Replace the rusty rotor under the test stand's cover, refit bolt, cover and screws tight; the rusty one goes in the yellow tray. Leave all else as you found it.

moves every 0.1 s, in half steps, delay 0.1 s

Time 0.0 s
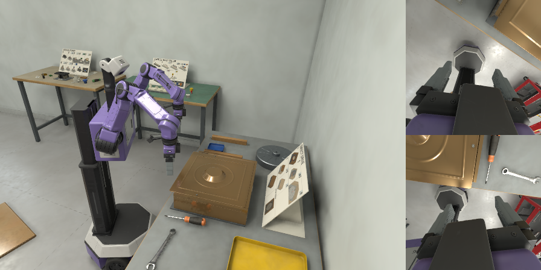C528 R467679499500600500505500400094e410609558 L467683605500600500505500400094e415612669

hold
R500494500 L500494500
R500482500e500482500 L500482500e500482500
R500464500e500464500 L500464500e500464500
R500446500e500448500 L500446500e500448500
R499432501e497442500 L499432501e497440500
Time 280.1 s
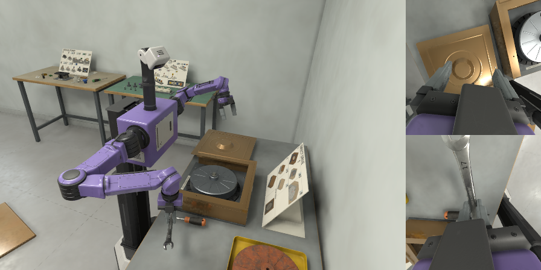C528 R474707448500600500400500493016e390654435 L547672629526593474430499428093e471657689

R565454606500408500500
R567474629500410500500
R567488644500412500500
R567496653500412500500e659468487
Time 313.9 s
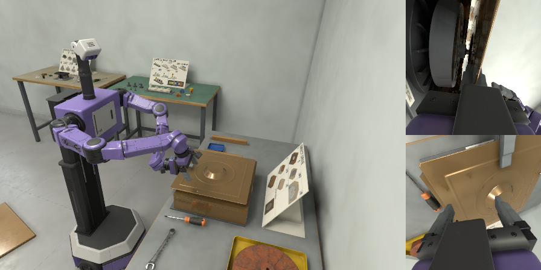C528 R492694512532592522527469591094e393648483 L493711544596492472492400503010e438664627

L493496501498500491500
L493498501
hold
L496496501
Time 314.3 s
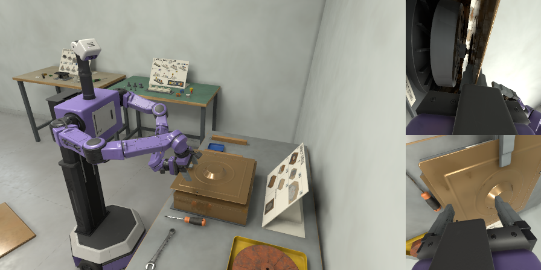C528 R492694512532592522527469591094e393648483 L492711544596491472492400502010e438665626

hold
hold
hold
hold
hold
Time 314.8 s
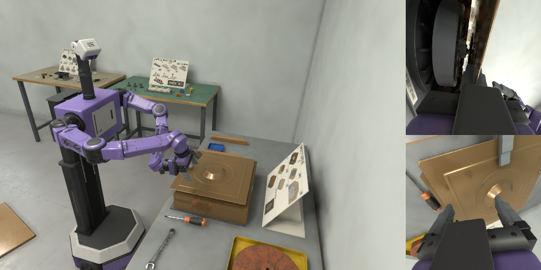C528 R492694512532592522527469591094e393648483 L492712544596491472492400502010e438665626

L499490501
L497486503
hold
hold
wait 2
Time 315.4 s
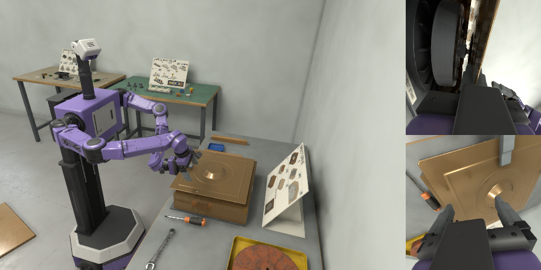C528 R492694512532592522527469591094e393648483 L492711544596491472492400502010e438664626

hold
hold
L500492500
hold
L500492500
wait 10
L499494501
hold
L499498501
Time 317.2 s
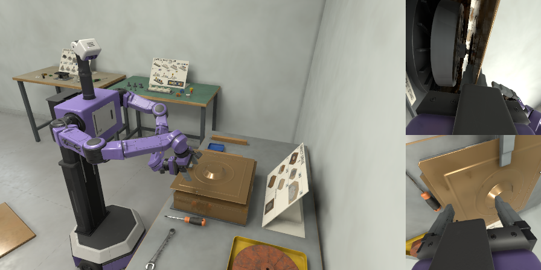C528 R492694512532592522527469591094e393648483 L492711544596491472492400502010e438664626

L499498501
L499500501
L499500501
L499502501
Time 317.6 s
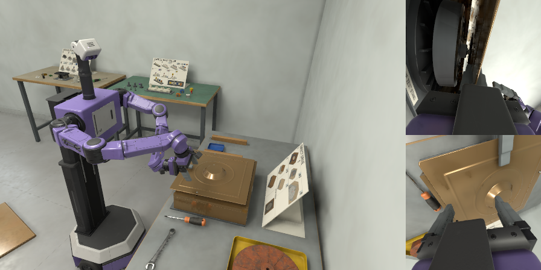C528 R492694512532592522527469591094e393648483 L492712544596491472492400502010e438665626

L499502501
L499502501
L499502501498500491500
L499502501499500493500
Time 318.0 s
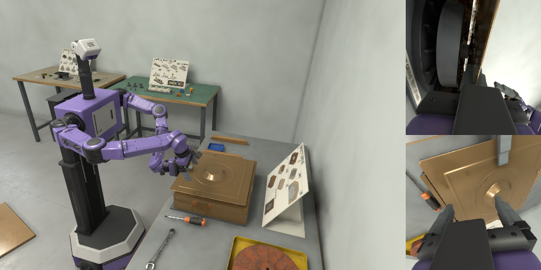C528 R492694512532592522527469591094e393648483 L492713544596491472492400502010e437666625

L499502501500500497500
L500500500499500499500
L501500501500500500500
L499502501501500501500
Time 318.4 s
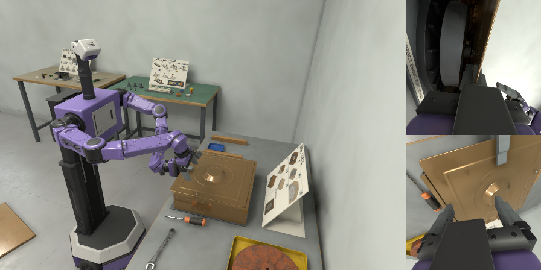C528 R492694512532592522527469591094e393648483 L492715544596494472494400502009e437666626

L499502501501500501500
L499500501500500500500
L499498501499500499500
L499496501
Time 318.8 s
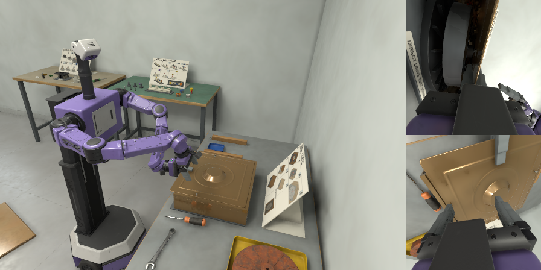C528 R492694512532592522527469591094e393648483 L492716544596498472498400500008e438666626

L499496501499500496500
hold
hold
hold
L499498501501500501511
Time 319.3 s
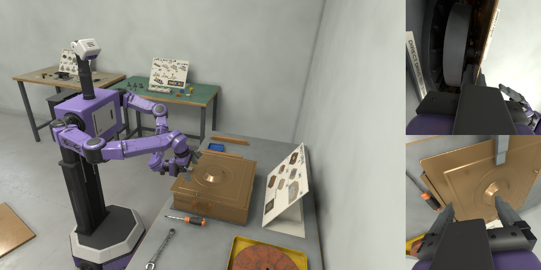C528 R492694512532592522527469591094e393648483 L492716544596500472500400500007e438666627

hold
hold
hold
R494500497500506500500 L496502501
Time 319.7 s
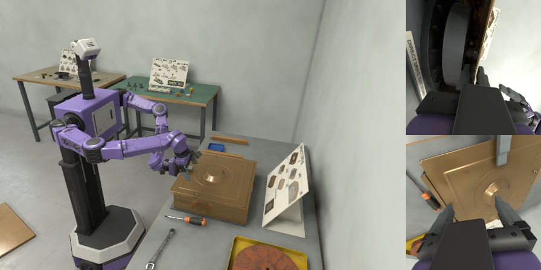C528 R492693513532592522527469591094e393648483 L492716544596500472500400500018e438665627

R481496491500514503500 L490500504
R458490478501532507500 L474500507
R431482466502554514500 L460498512
R403478453505576520500 L443498517
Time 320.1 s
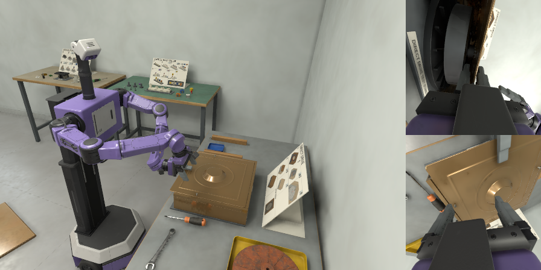C528 R489693511532593519536470588094e391647480 L490716545596500472500400500018e438665627

R377472442509594524500e417460433 L431498523
R358470434513608529500e402460432 L422494531e505484506
R349468433519614529500e392464436 L418486540
R346468432522618526500e388468443 L417476554
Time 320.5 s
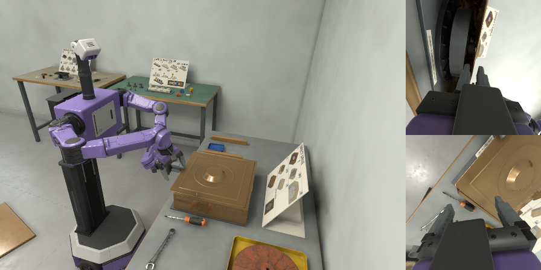C528 R470689502527596508577473557094e378641470 L479715548596500471500400500018e439663628

R347468434524618524500 L419464569
R347468437527618521500 L423458576
R347468437532618517500 L432456576
R350466437533618513500 L443460566
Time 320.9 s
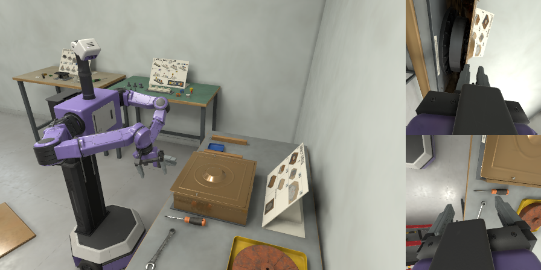C528 R447683491521598506598480496094e359637461 L466710558596501471500400499018e440656631

R350466437534618507500 L458468552
R353466437534618501500 L473478536
R355466437534618496500
R362468439531612493500
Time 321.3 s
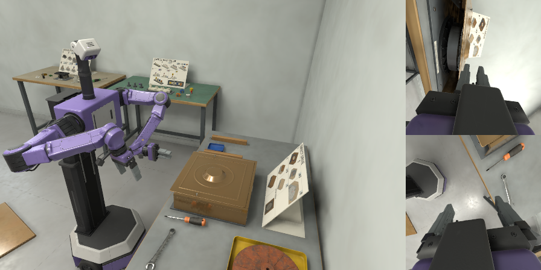C528 R424678480524597510575488435094e334642456 L459705566596501471500400499018e441648633

R375470444527604491500e365586534
R396476452522586491500
R422482463514566492500
R449488474509544495500
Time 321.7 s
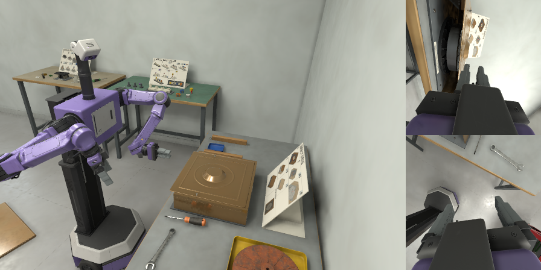C528 R405673472535593508530497405094e311656460 L459705567596500472500400499018e441647633

R472494485
hold
R494498497501504501500
hold
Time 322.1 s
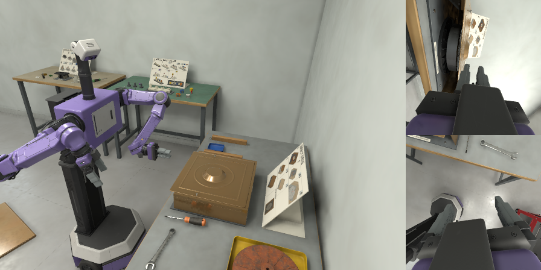C528 R400672469538593506516500401094e305660463 L459705567596500472500400499018e441647633

R500498500
hold
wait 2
L500504500
hold
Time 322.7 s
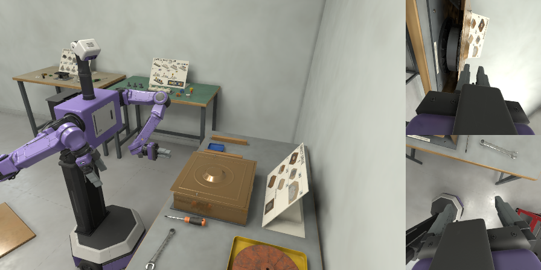C528 R400672469537593506516500401094e305659463 L459705567596500472500400499018e441647632

L500504500
hold
hold
hold
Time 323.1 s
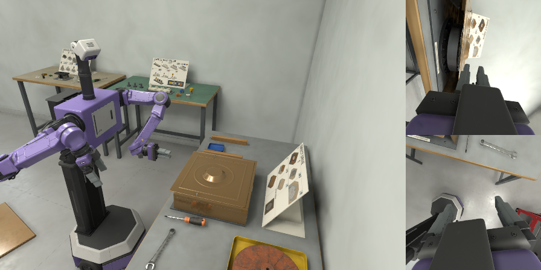C528 R400672469537593506516500401094e305659463 L459705567596500472500400499018e441647632

hold
L501498499
L503494494499502499500
L506490492500504497500
L509484486500508497500e503502519
L512478484502512496500e505498526
L515472478502514496500e506496533
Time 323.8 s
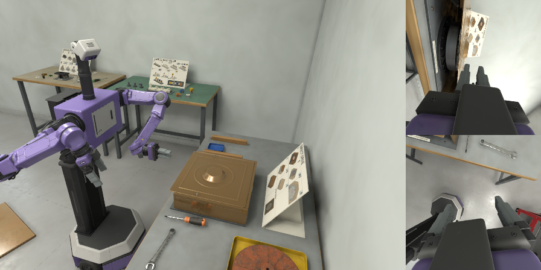C528 R400672469537593506516500401094e305659463 L460704565595499470499400499018e441647633

L517466474502518493500e506492536
L518460470503520492500e505492541
L520454468505524490500e504490545
L520450465506526489500e503490551
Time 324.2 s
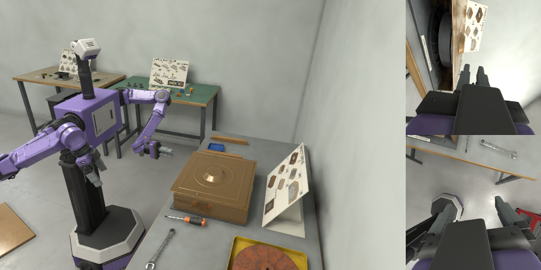C528 R400672469537593506516500401094e305659463 L462699561593497462496400499018e442646638

L521444464505530487500e502492558
L521440464506532486500e501490569
L520436465508534485500e498488572
L517432468511536485500e495484578
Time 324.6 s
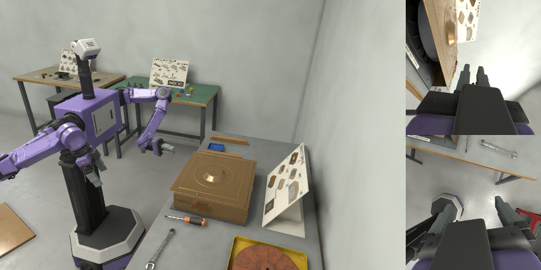C528 R400672469537593506516500401094e305659463 L466690555584492447488401496018e442644650

L513430472511538485500e491486579
L509430478513540485500e487488583
L506430483516542482500e482490590
L503430492518542481500e478490594
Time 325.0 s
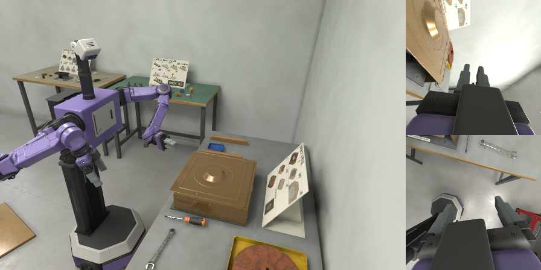C528 R400672469537593506516500401094e305659463 L468681551573490433481402494018e441643659

L499434501521544481500e472492591
L494438511525542480500e466492593
L492444524528542480500e461494590
L489452535529540479500e455498596
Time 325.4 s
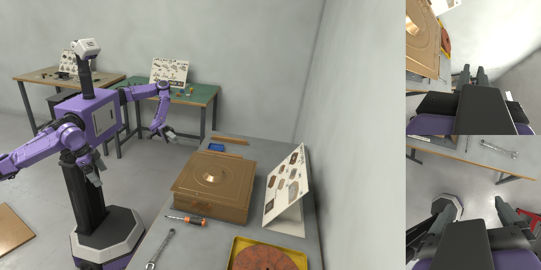C528 R400672469537593506516500401094e305659463 L469670550555491417469405489018e437641673

L487460548535540479500e449500593
L485468560538538479500e445504588
L486476573542534478500
L485486587543532479500
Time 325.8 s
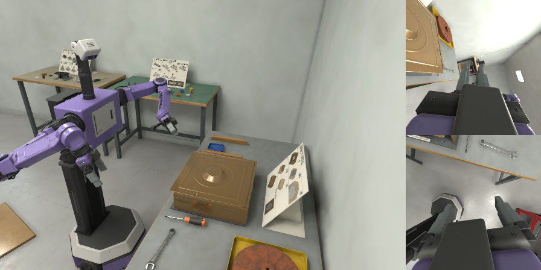C528 R400672469537593506516500401094e305659463 L466663558534504406454413480018e427641690

L486496597546528479500
L487504610550526481500
L488512620553522481500e426516570
L489516630555518483500e425518563
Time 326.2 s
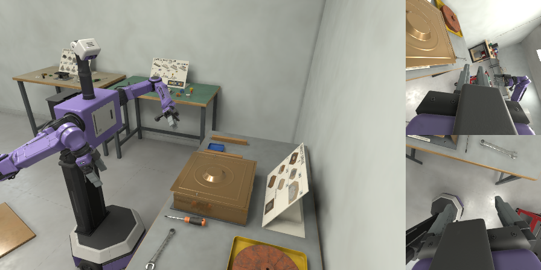C528 R400672469537593506516500401094e305659463 L464662570522522405443424469018e419642700

L493522640556514484500e425522558
L494524647557510485500e424518551
L495526654557506485500e424520545
L495528657556504487500
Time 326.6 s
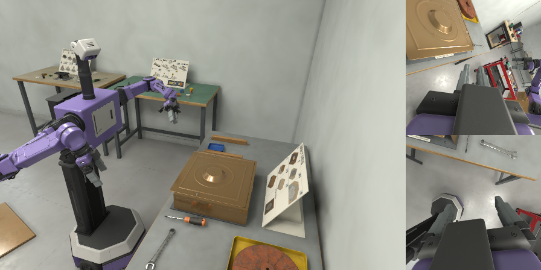C528 R400672469537593506516500401094e305659463 L463664591517546413433441455018e407645709

L493526658556502490500
L492524657554500491500
L490522655553496492500
L489520651551494494500
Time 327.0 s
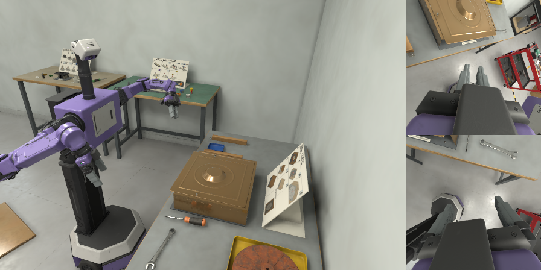C528 R400672469537593506516500401094e305659463 L461668616520568430429460442018e395649715

L489516645547494495500e443518517
Re500504500 L487514637544492495500
L486510627540492496500
L485510614538492497500
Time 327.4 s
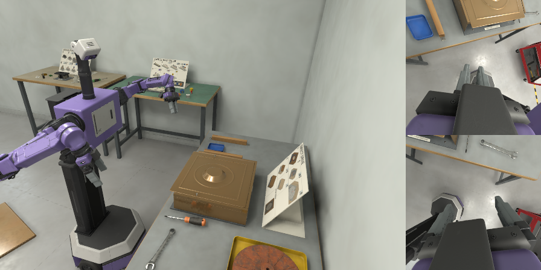C528 R400672469537593506516500401094e305659463 L459671641525584452430481431018e383654718

L486506603534492499500
L486504589528494498500
L488502573524494500500
L489502556518496499500
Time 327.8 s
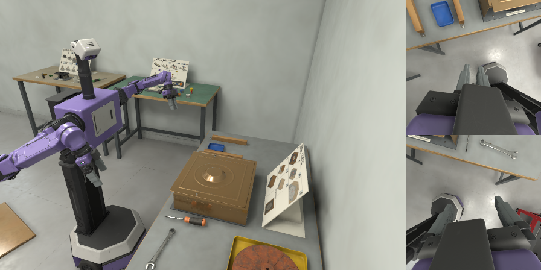C528 R400672469537593506516500401094e305660463 L457672656528590466433493426018e379656719

L491500541514496501500
L495500527
hold
hold
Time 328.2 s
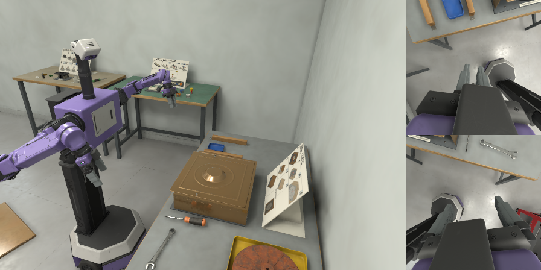C528 R400672469537593506516500401094e305660463 L455672663528593475434499425018e376657719

hold
hold
hold
B504500499
B514500496
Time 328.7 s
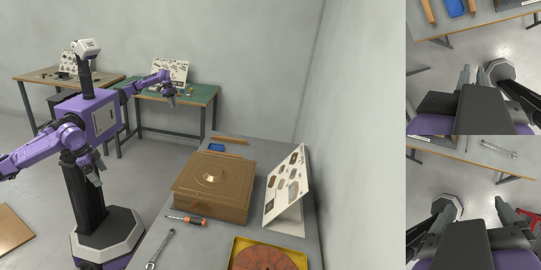C528 R400672469537593506516500401094e306660463 L455672664528593475435500424018e377657719

B527500491
B539499486
B549499482
B557499481
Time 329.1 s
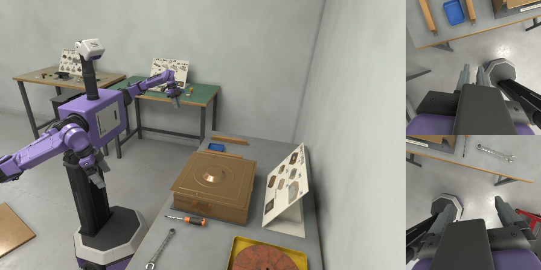C528 R406672465538593505514500401094e312660461 L466672659528593475433500426018e389657715

R501502499 B562499480
L501500499 B564499478
B564499478
R499500499 B560499479
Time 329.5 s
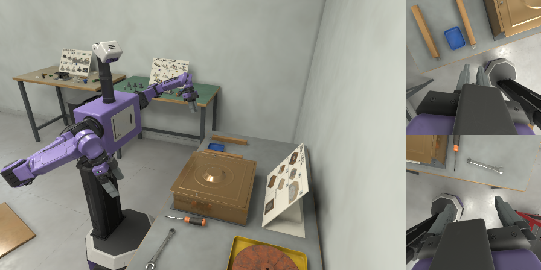C528 R424672453537593503508500400094e329660455 L495672643526593473428500430018e421657704

L499500499 B554499481
R496498501 B546499484
B536499488
B523500493
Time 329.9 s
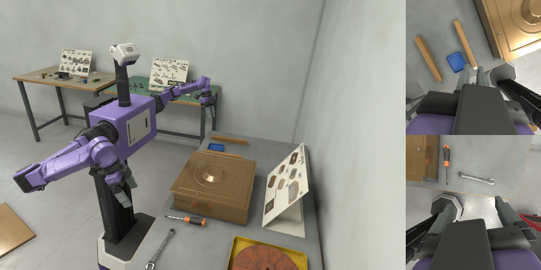C528 R438672441537593501502500400094e343660449 L521672626524593472425500434018e450657692

B510500498
hold
hold
L497498503
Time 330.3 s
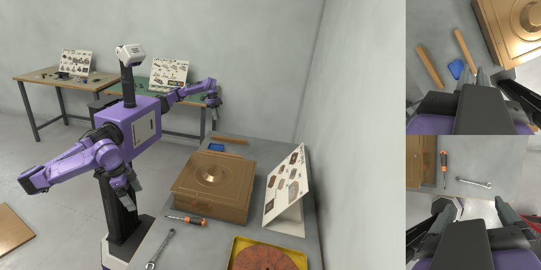C528 R442672438537593500501500400094e347660447 L526672622524593471424500435018e457657689

hold
hold
hold
hold
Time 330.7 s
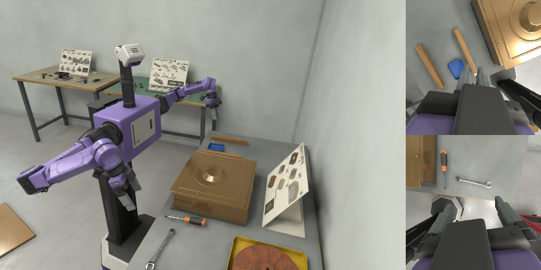C528 R442672438537593500500500400094e347660447 L526672622524593471424500435018e457657689

R505508509501502501461
R516518518501502504500
R530536535504504507500
R542552551505506512500
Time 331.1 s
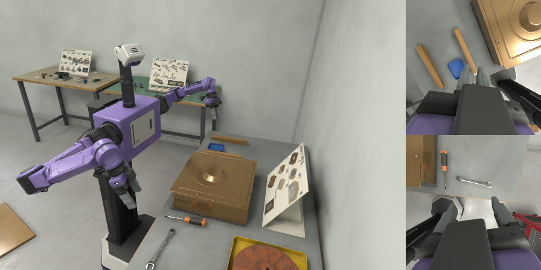C528 R442673439537593500500500400064e347659447 L526672622524593471424500435018e457657689

R555568569508510514500
R566578584511512517500
R574582592512512519500
R581578600512512519500
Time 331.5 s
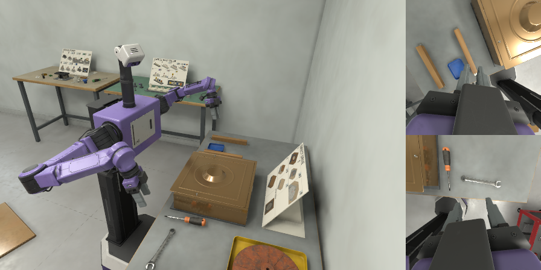C528 R450682448530595502495504400055e354655442 L526672622524593471424500435018e457657689

R583568606512512519500
R585560607512512516500
R579560601512512516500
R571568589514512515500
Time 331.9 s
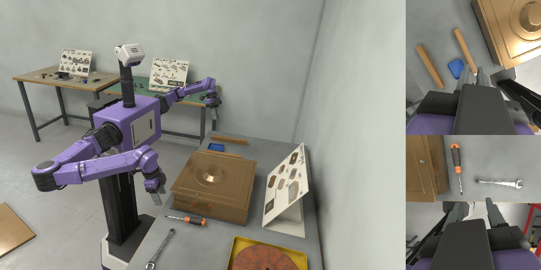C528 R463694464519598506488509401055e372645436 L526672622524593472424500435018e457657689

R556578573512512513500
R542584554511510512500e585504498
R527574535508508509500e559514500
R515558522e540512502
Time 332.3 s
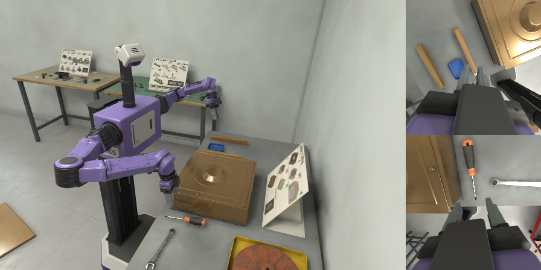C528 R472705477512599511481513403055e391641435 L526672622524593471424500435018e457657689

R508536512e520508501
hold
hold
hold
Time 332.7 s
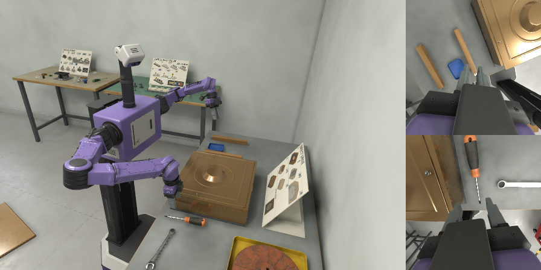C528 R474713480509599513478515404055e396642435 L526672622524593471424500435018e457657689

hold
R507506499
R516514496
R530526491501500501500
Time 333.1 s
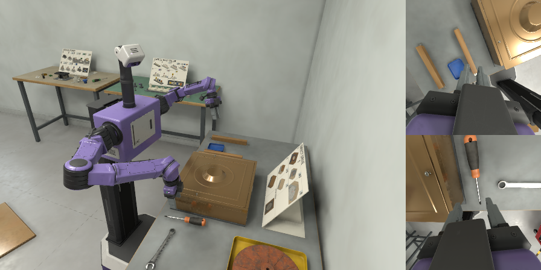C528 R475714480510599513478515404055e397643435 L526672622524593471424500435018e457657689

R543540488
R556552484
R563562483
R563566483
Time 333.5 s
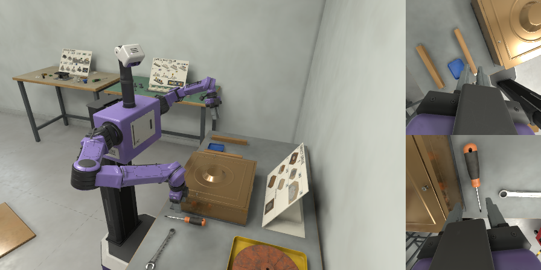C528 R481720478509599514478516404055e402643436 L526672622524593471424500435018e457657689

R554566485e552530512
R540562490
R524558494
R513552496
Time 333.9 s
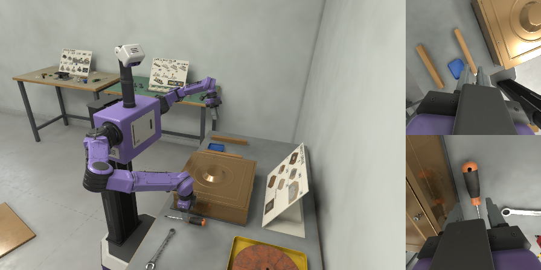C528 R490730476508599514478516404055e411647438 L526672622524593471424500435018e457657689

R504546499
R503534500
R500524500501500499500
R500514500
